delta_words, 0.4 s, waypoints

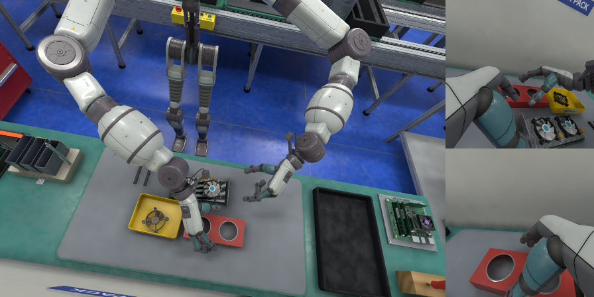R 68 817 130, 63 77 -8, -13 0 -99, 115, tips 22 -8 154, 29 125 155, 6 129 155. L 185 754 270, -76 65 8, 10 -1 99, 57, tips 22 -5 153, 21 -111 154, 9 -55 92. Camera 888, 11 87 48, 99 -12 0

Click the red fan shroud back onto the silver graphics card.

R right 4 down 34 tipaway 0 close 6t500499500i500500500m500496500 L up 1 open 1t500500500i500500500m500500500
